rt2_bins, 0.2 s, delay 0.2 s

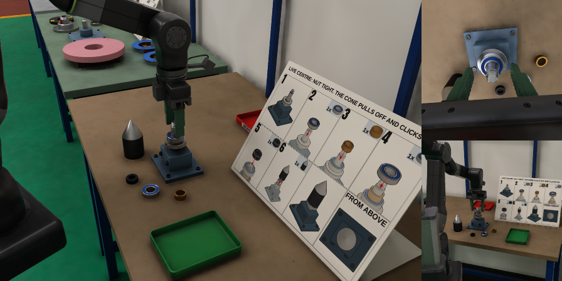R 444 -228 121, 0 0 -100, -39 -92 0, 57. Base. Camera -135 -875 595, 63 58 -51, 68 -74 0

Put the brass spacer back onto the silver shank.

0 119 118 143 128 128 128 142 128 128 128
